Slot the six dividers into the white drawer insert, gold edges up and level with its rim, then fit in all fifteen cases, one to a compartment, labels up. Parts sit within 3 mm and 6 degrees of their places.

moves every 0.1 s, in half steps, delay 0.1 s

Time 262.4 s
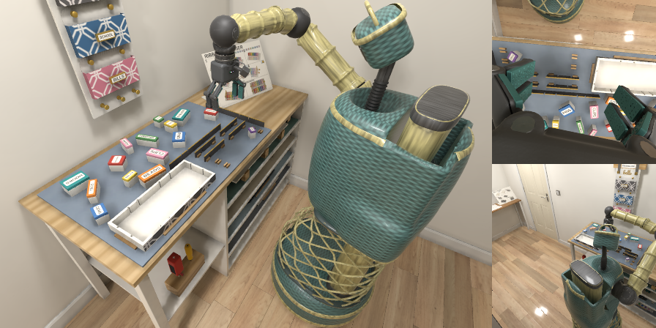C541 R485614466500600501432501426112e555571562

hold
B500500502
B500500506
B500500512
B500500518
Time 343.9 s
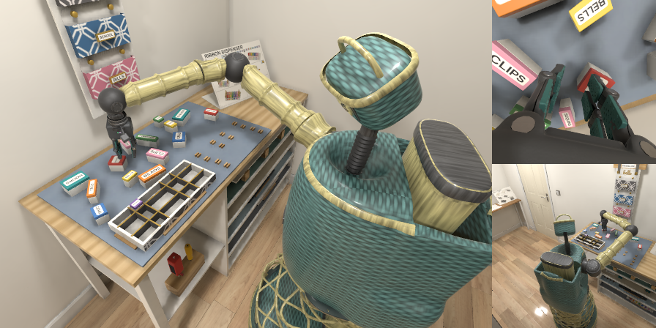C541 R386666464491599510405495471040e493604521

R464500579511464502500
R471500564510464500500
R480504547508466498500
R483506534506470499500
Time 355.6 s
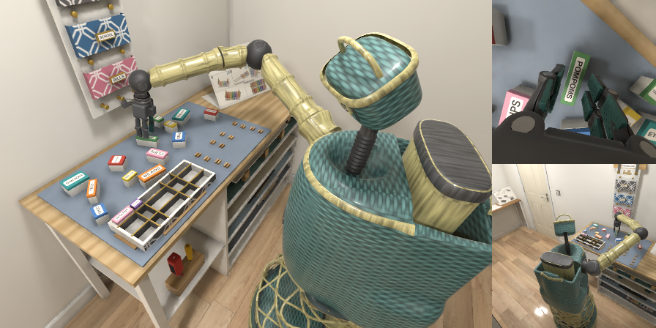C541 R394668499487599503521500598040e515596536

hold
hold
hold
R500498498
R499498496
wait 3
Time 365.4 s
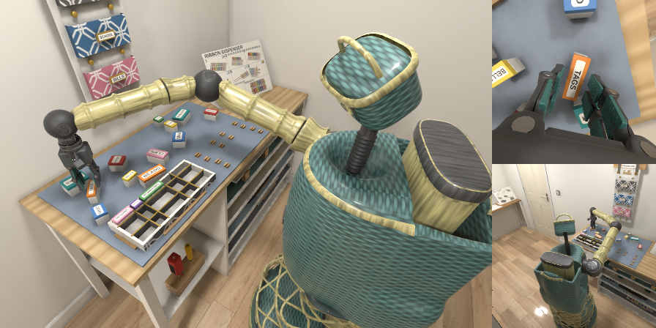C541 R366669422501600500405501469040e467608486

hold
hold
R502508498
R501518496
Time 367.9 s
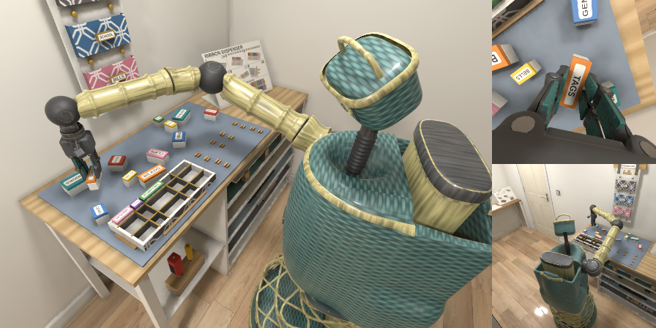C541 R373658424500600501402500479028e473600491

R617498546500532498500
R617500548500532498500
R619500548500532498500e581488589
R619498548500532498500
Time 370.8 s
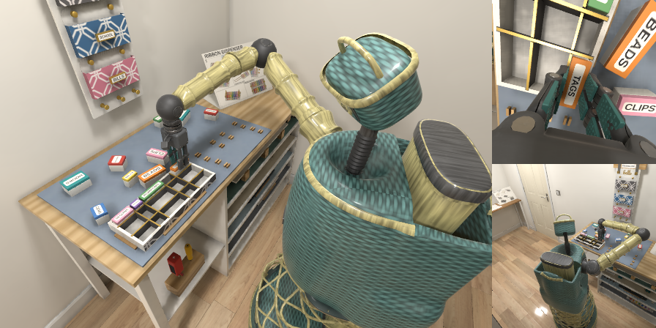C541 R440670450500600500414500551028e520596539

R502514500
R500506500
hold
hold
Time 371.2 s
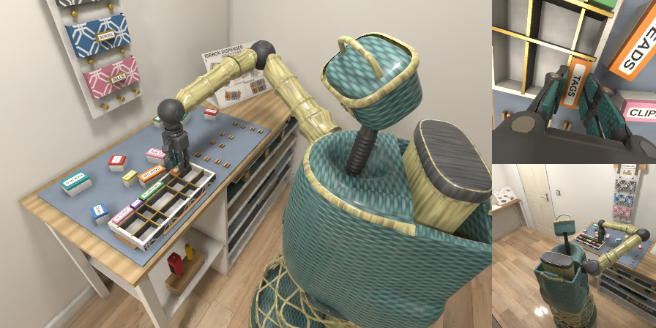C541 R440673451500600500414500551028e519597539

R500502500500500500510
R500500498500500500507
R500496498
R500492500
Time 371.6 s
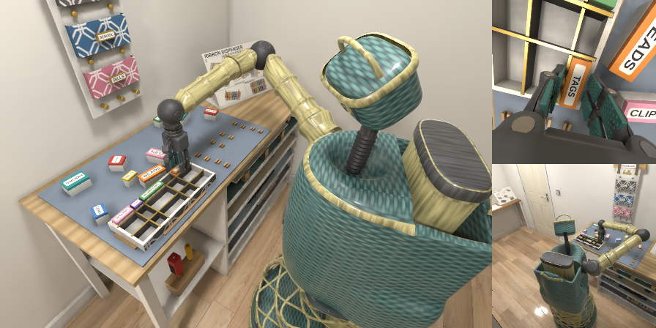C541 R440673451501600500414501551038e519597539

R500478500
R497466505500500502519
R491468523498500502500
R483478543497500503500
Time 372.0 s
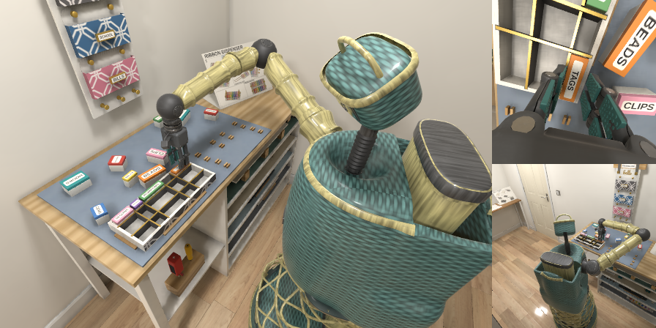C541 R439668452500600500414500551041e520595539

R469488572493500504500
R457496593491500504500
R452500607489502506500
R450502611488502509500
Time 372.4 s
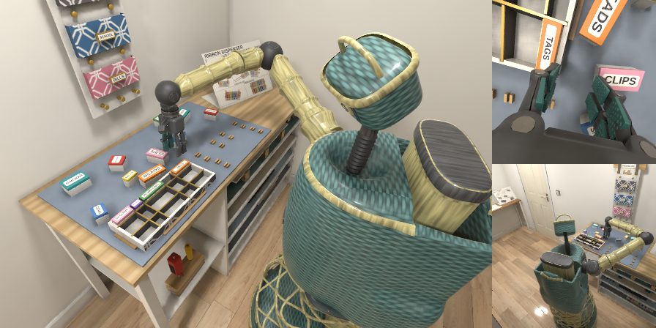C541 R433666466497600494414501551054e528599545

R450500611488500509500e540542532
R450500611486500511500e533544528
R449500611486500511500e527540523
R450498611486500511500
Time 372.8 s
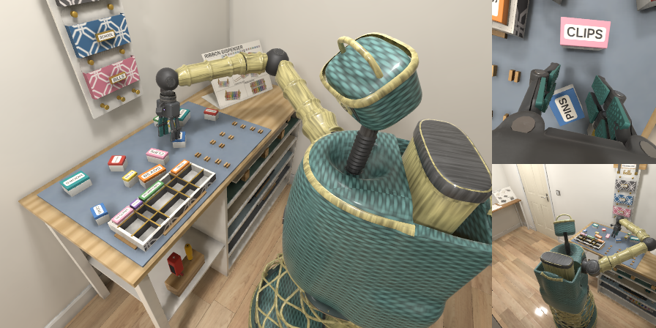C541 R422666491491598484414501552054e536609552

R450500611486502511500
R450500609484502512500
R450498607486500509500
R453498602488500509500
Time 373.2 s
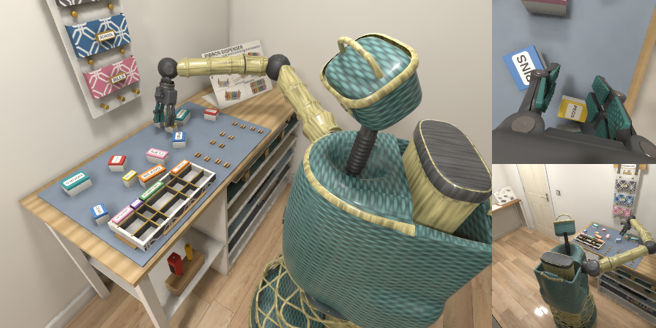C541 R410666519483594470415500552054e539616555

R458500589490502508500
R465500573490502508500
R473500555492500508500
R479504537495500505500
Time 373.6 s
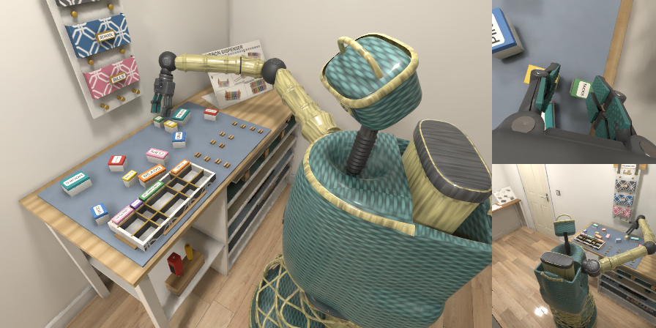C541 R402666537478590463415501552054e535620554

R488502519
R495500507500500502500
hold
hold
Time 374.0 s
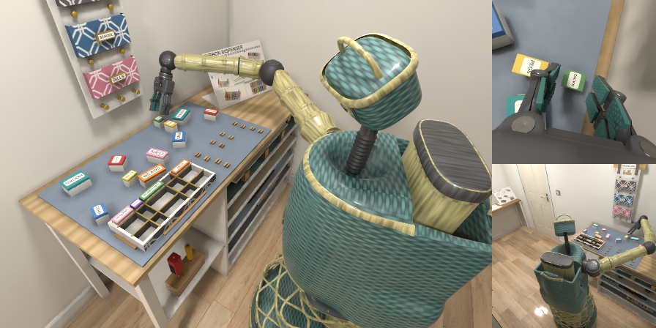C541 R399667543476589460415500552054e533622554

hold
hold
R500498498
hold
R499496496
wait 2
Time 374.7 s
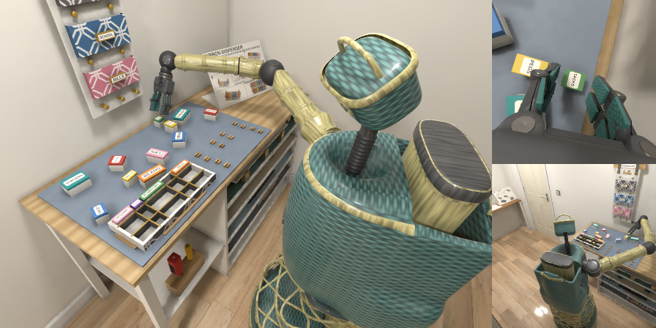C541 R399667543476589461415500552054e533622554

hold
R497510495
R492520490
R491524488
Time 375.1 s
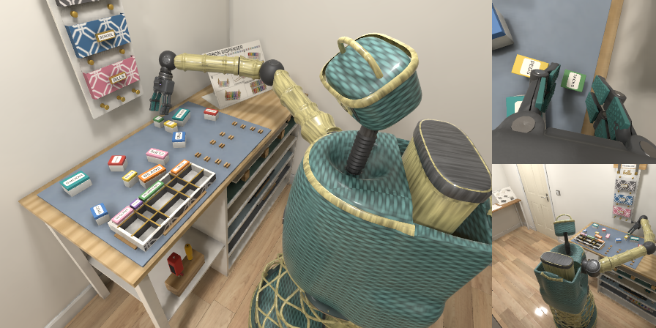C541 R399667542476589461415500552054e533622554

R494522489
R496514491
R497508495
hold
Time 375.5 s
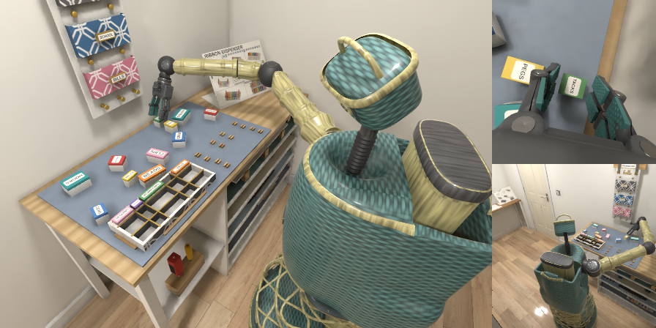C541 R398672540476589461415500552054e532623553

hold
R500498498498500500484
hold
R500500498
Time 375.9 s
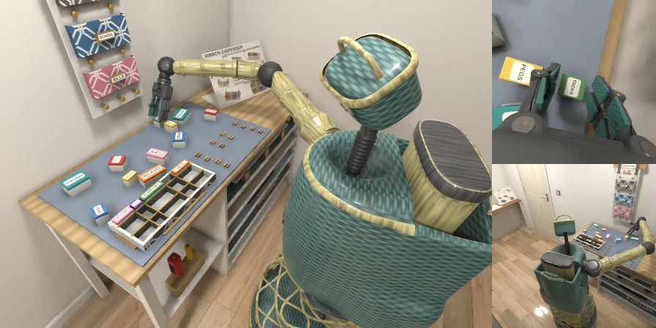C541 R397672540476588460415500552048e532624553

hold
hold
R502500498500500500495
hold
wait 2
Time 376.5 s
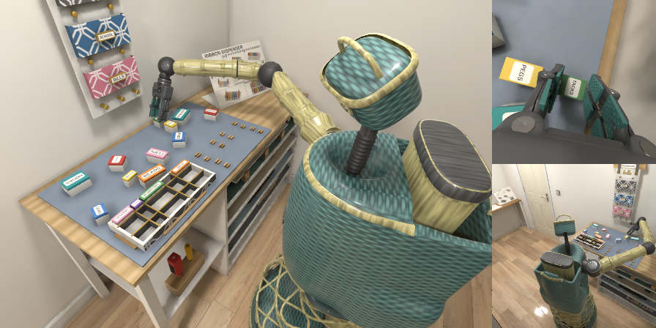C541 R397672540475588460415500552041e532624553

R503490503
R506480509
R509466512
R509458514
R506454509
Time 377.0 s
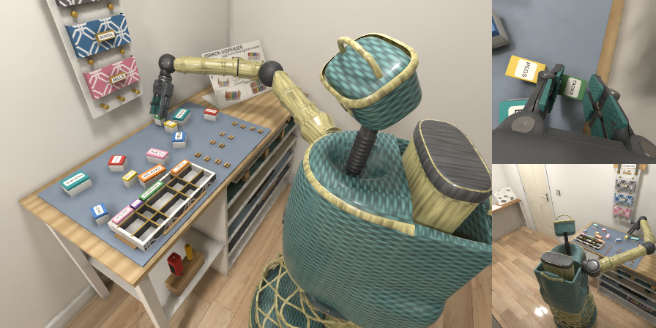C541 R398668542475588460415500552041e533622554

R504454499
R512456479
R522458458
R538470430
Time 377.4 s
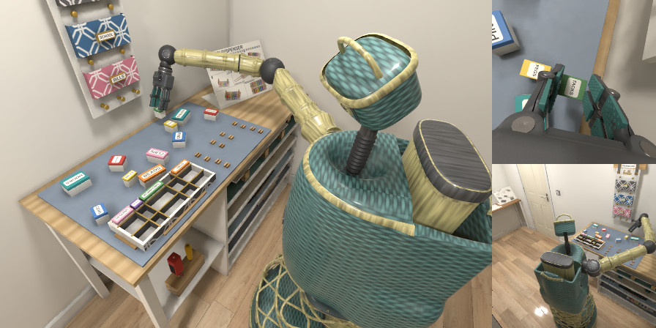C541 R400660542475588460415500552041e534619553

R551488405500498500500
R558496389
R558498381
R558498379
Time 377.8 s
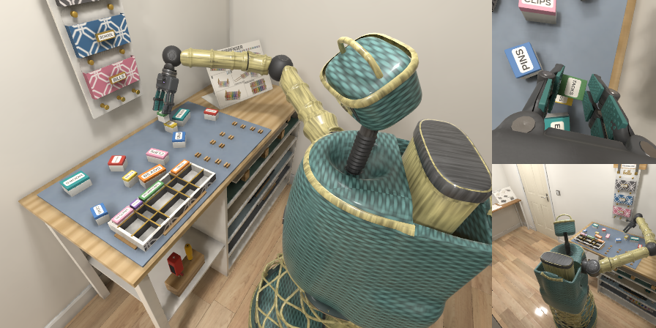C541 R410655522475588461415499552041e544617556

R556500379e522502507
R553500384
R547500385
R543500386
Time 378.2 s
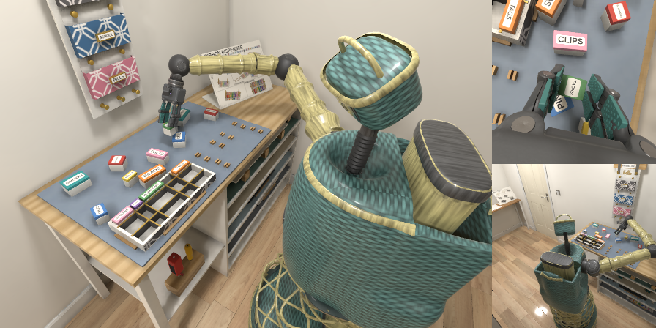C541 R421655499475589461415499552041e550616558

R539500387
R537498390
R534498392
R528500396
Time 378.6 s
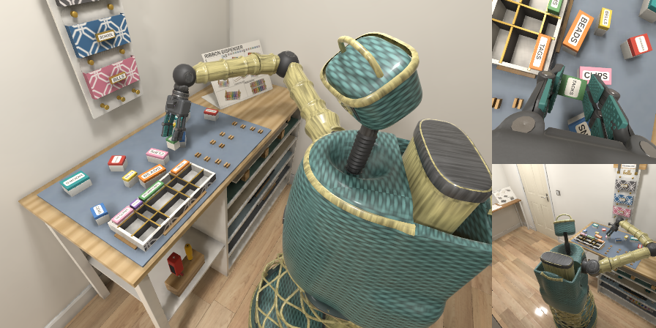C541 R430655475475588460414499552041e548612557

R525500398
R521500401e458478478
R518500402e452480476
R514500405
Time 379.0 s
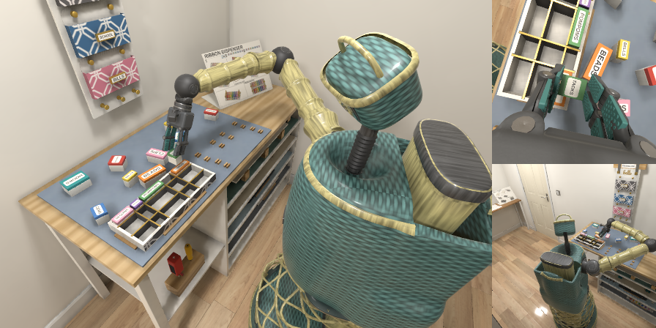C541 R436655452475588460414499552041e541607553

R511498408
R509498410
R505500411
R500500414
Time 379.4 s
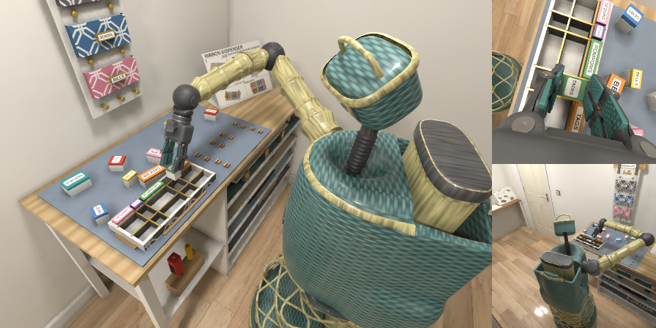C541 R439655431476588460414500552041e529600545

R496498417
R494498417498498500500
R491500420
R486500427
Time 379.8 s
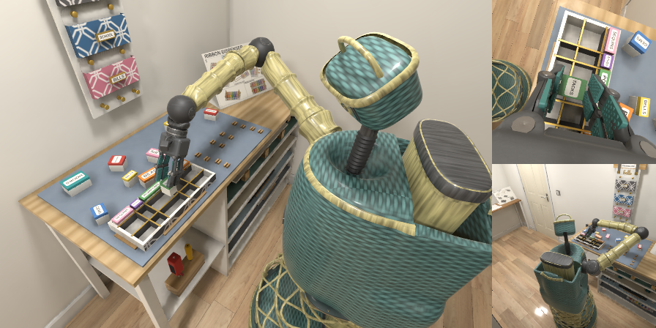C541 R439655410476588460414500551041e516593535

R486500434
R488500445e459492460
R488502455
R489514468
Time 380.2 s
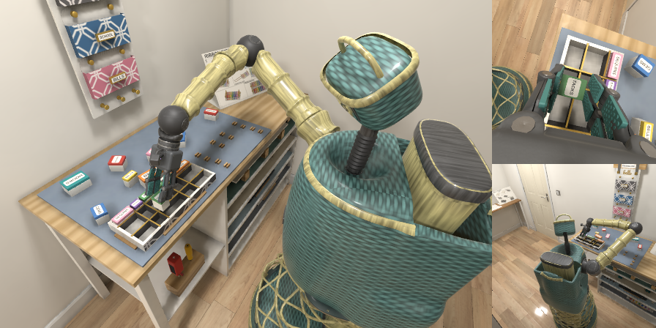C541 R435655395476588460414500551041e505589524

R491524477
R495528487
R499524494
R500516498
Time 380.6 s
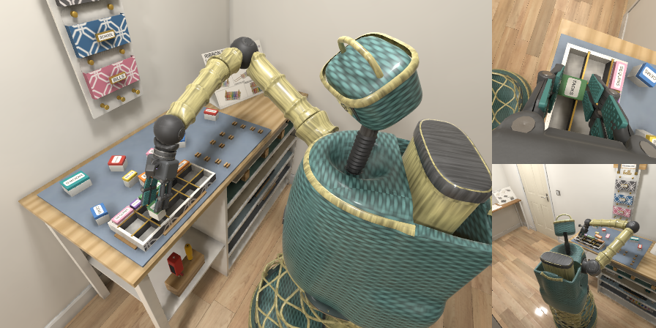C541 R433660390476588460414500551041e500589520

R500508500
hold
hold
hold
hold
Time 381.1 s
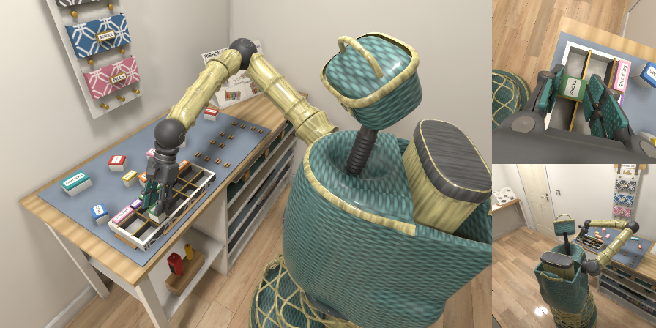C541 R433662390476588460414500551041e499590520

hold
R502500500
hold
R500500500
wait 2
R500504502
R503506503
R502504502
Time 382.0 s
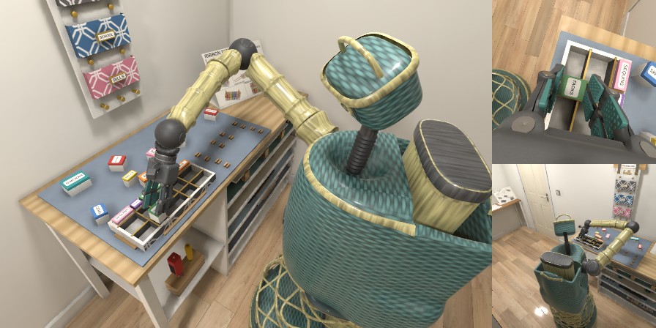C541 R433663390476588460414500551041e499590520

R500502500
R500504500
R500510500
R500516500
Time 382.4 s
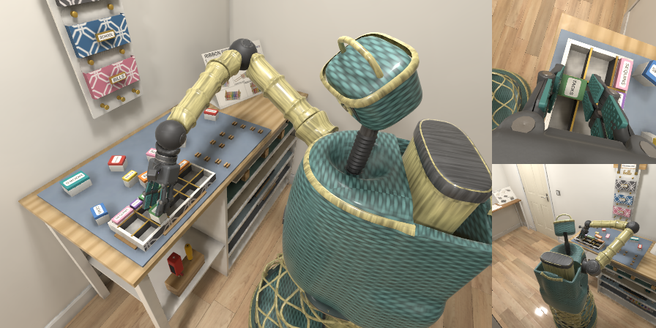C541 R434664390476588460414500551041e499591520

R500522498
R500524498
R500524500
R500522500
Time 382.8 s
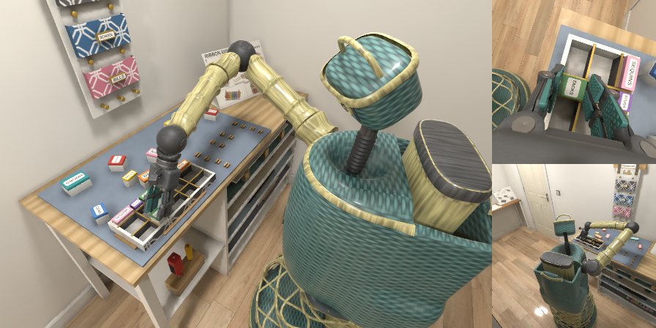C541 R434669390476588459414500551041e498592520

R500516500
hold
hold
R500502500500500500510
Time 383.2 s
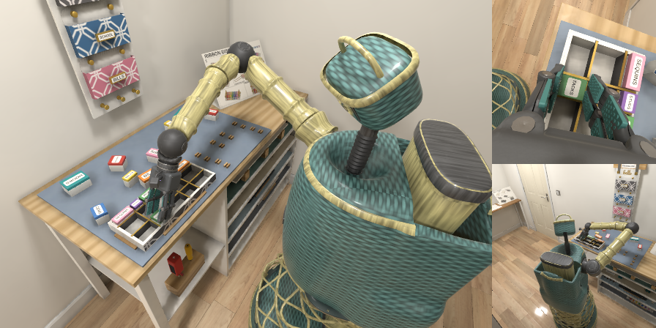C541 R434671390476588459414500551041e497593520

R500500500500500500508
hold
R500492498
R500476498
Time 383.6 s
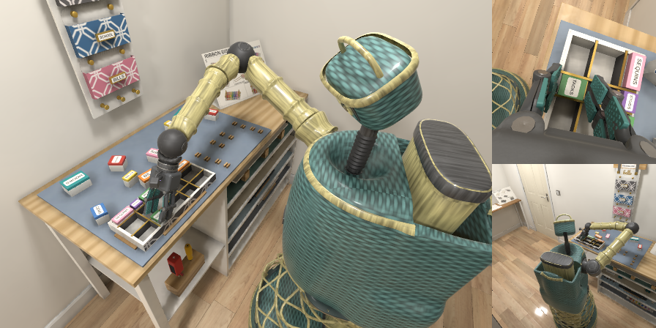C541 R434671390476588459414500551049e497593520

R500458500
R496448511503502497500
R490448529507502494500
R479466554510504492500
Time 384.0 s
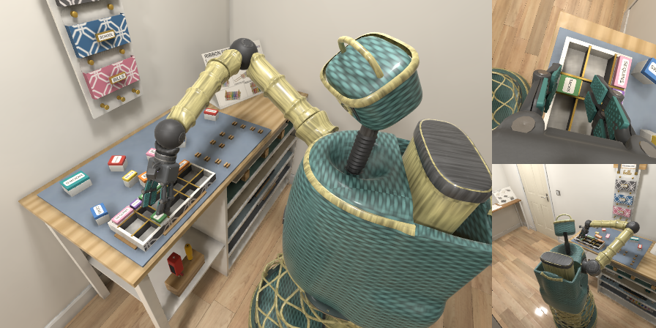C541 R433662392476589461414500552049e499590520

R468488581514506489500
R461498601517510486500
R457502612521512483500
R457512614525512482500
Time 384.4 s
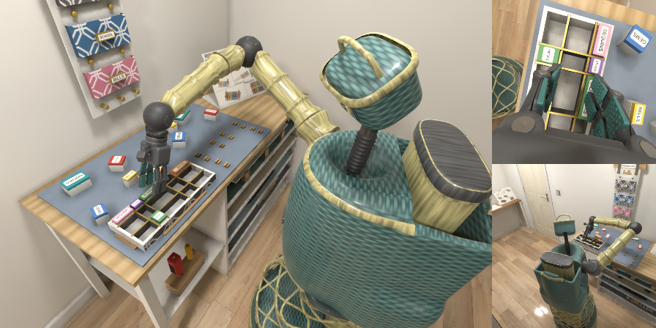C541 R426659411483595472418502557049e504589524

R458524607525512482500
R463536594525512482500e489506494
R470542580523510485500
R476536560520508489500
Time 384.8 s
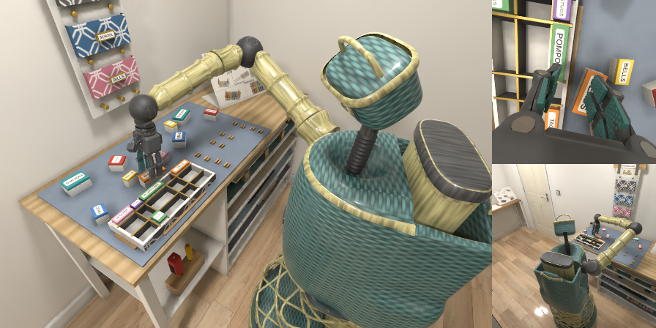C541 R417665434495599490423503564049e505590525

R483524543517506492500
R491512524511502495500
R496504511506500499500
R498500502
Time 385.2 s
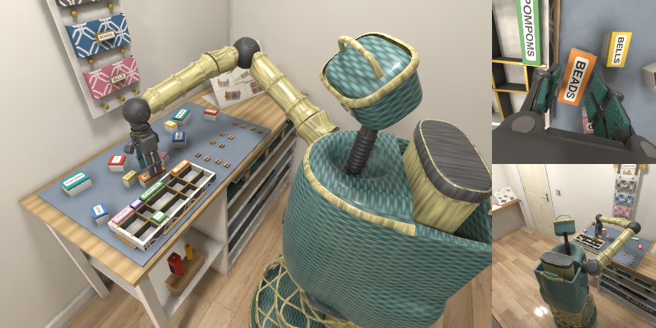C541 R414669442500600499425501567049e502590523

R500500498502500500500
R500500498
hold
R500500500
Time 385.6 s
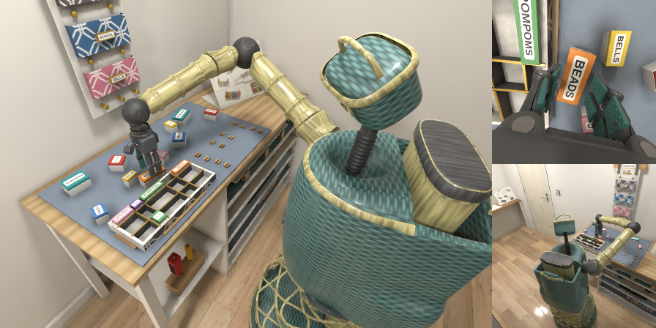C541 R414669443500600500425500567049e502590522

R500510498
R500518498
R500522498
R500520500
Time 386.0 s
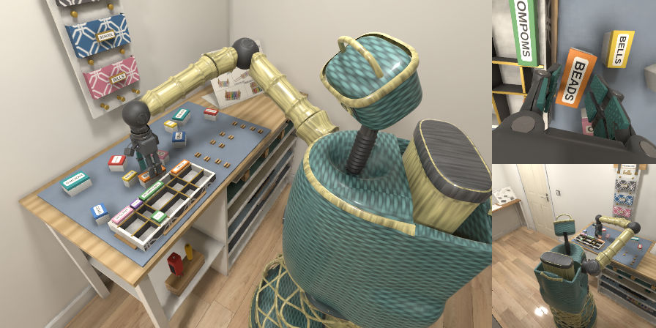C541 R414672442500600500425500567049e501590522

R500514500
R500508500
hold
hold
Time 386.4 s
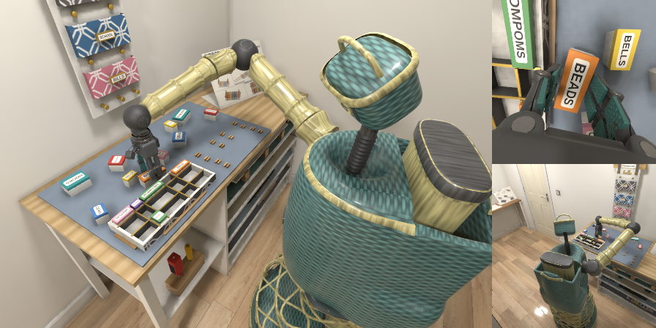C541 R414674442500600500425500567049e500592522

R500500498500502500488
hold
hold
R500500500
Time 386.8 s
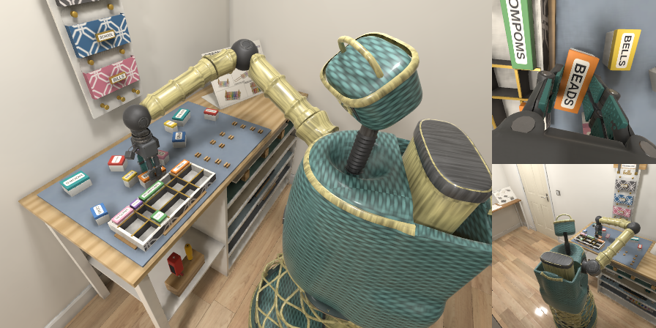C541 R414674442500600500426500567042e500592522

hold
R500500500500500500494
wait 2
R500480500
R500458500
